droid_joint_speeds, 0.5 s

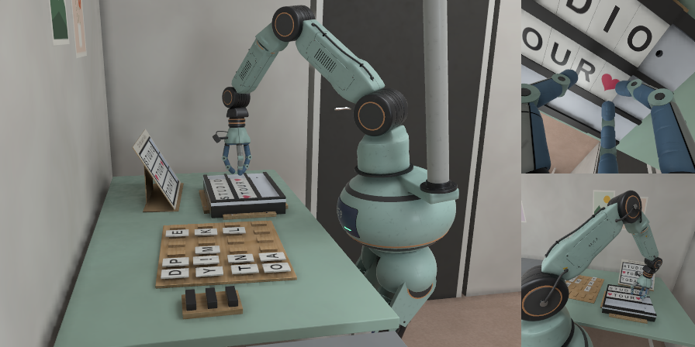R joints 51 39 96 14 46 30, 322 -382 90, 1 13 -99, -2 -99 -13, 42, tips 0 -49 147, 16 10 147, -16 10 147. Torso joints 290. Base. Camera 612 1329 541, -20 -94 -26, -98 21 0

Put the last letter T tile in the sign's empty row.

[-0.38, -0.32, 0.54, 0.05, -0.31, 0.34, 0.70, 0.000, 0.000, 0.000, 0.000, 0.000, 0.000, 0.000, 0.000, 0.000, 0.000, 0.000, 0.000, 0.000]
